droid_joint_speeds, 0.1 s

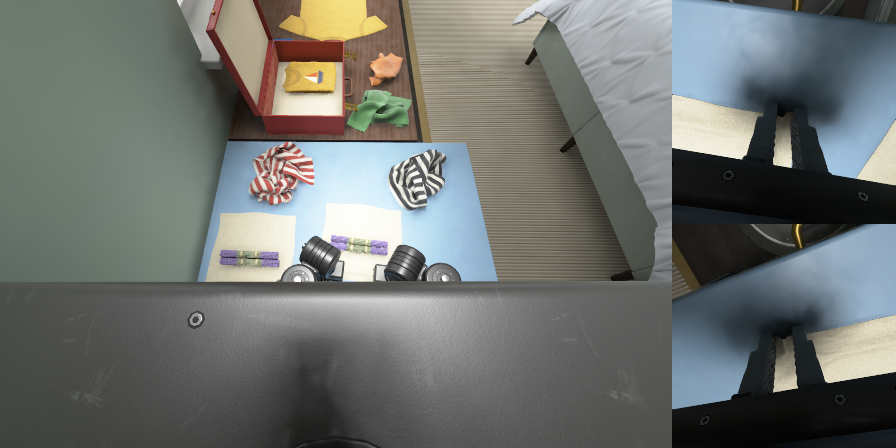R joints -14 6 -17 104 -41 -89 66, 274 -154 813, 1 0 -100, 12 99 0, 18. L joints -2 2 -49 93 16 -90 25, 294 35 813, 0 0 -100, 13 99 0, 15. Torso joints 946. Base. Head 0 66. Camera 109 0 1618, 41 0 -91, 0 -100 0

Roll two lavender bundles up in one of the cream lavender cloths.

[0.02, 0.00, -0.03, -0.02, 0.01, -0.01, 0.02, 0.91, 0.01, -0.01, -0.02, -0.01, 0.01, 0.00, 0.02, 0.91, 0.000, 0.000, 0.000, 0.00, 0.00, 0.00]
